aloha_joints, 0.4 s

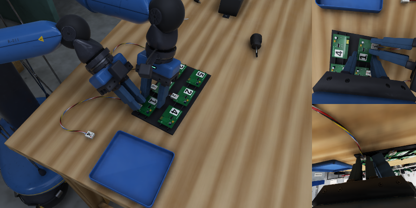R joints -40 11 86 -31 -62 45, 568 57 28, 72 0 -70, 0 100 0, 14. L joints -7 27 71 15 -97 98, 593 94 21, -1 -26 -97, -100 2 0, 39. Torso joints 668. Camera 808 -234 506, -32 52 -79, 85 52 -1
[-0.123, 0.476, 1.245, 0.262, -1.691, 1.714, 0.41, -0.691, 0.194, 1.496, -0.539, -1.084, 0.793, 0.15, 0.668]

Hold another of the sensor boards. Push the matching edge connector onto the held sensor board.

[-0.124, 0.477, 1.240, 0.266, -1.707, 1.705, 0.31, -0.687, 0.201, 1.482, -0.547, -1.066, 0.794, 0.00, 0.668]
